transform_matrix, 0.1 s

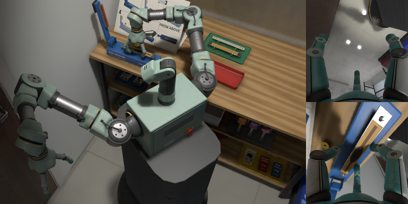R 551 -200 865, 0 0 -100, -50 87 0, 72, tips 0 -44 147, 38 22 147, -38 22 147. L 47 504 1051, 0 0 -100, 0 -100 0, 142, tips 0 82 147, 71 -41 147, -71 -41 147. Camera -587 496 2187, 49 -34 -80, -57 -82 1
right matrix: -0.868 -0.496 -0.004 0.551 -0.496 0.868 -0.003 -0.200 0.005 -0.001 -1.000 0.865; gripper: 0.072; thumb: 0.000 -0.044 0.147; index: 0.038 0.022 0.147; middle: -0.038 0.022 0.147
left matrix: 1.000 0.000 -0.002 0.047 0.000 -1.000 -0.002 0.504 -0.002 0.002 -1.000 1.051; gripper: 0.142; thumb: 0.000 0.082 0.147; index: 0.071 -0.041 0.147; middle: -0.071 -0.041 0.147

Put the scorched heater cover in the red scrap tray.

right gripper: 0.062; thumb: 0.000 -0.040 0.149; index: 0.034 0.019 0.147; middle: -0.034 0.019 0.147
left matrix: 1.000 0.001 -0.002 0.047 0.001 -1.000 -0.002 0.504 -0.002 0.002 -1.000 1.051
